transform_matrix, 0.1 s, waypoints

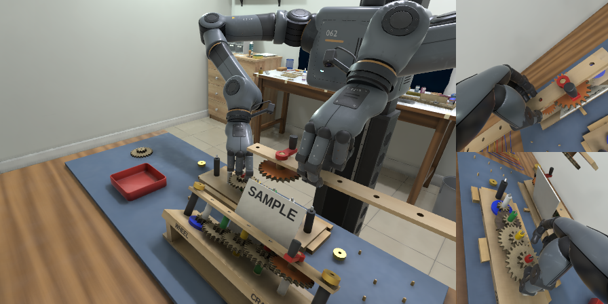R 507 -49 885, 1 1 -100, 71 71 1, 28, tips 17 16 108, 27 77 109, 6 44 75, -13 40 67. L 602 199 1047, 0 -1 -100, -100 0 0, 24, tips 17 -28 123, 25 -68 125, 6 -68 124, -14 -43 56. Camera 958 362 1260, -62 -64 -45, -73 68 3
right matrix: -0.708 0.706 0.006 0.507 0.706 0.708 0.005 -0.049 -0.001 0.008 -1.000 0.885; gripper: 0.028; thumb: 0.017 0.016 0.108; index: 0.027 0.077 0.109; middle: 0.006 0.044 0.075; ring: -0.013 0.040 0.067
left matrix: -0.003 -1.000 0.003 0.602 -1.000 0.003 -0.006 0.199 0.006 -0.003 -1.000 1.047; gripper: 0.024; thumb: 0.017 -0.028 0.123; index: 0.025 -0.068 0.125; middle: 0.006 -0.068 0.124; ring: -0.014 -0.043 0.056

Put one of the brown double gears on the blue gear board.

right matrix: -0.689 0.725 0.006 0.507 0.725 0.689 0.005 -0.052 -0.001 0.008 -1.000 0.879; thumb: 0.017 0.015 0.108; index: 0.027 0.076 0.109
left matrix: 0.007 -1.000 -0.004 0.602 -1.000 -0.007 -0.006 0.198 0.006 0.005 -1.000 1.047; gripper: 0.009; thumb: 0.021 -0.051 0.115; index: 0.025 -0.057 0.122; middle: 0.006 -0.057 0.120; ring: -0.013 -0.042 0.056
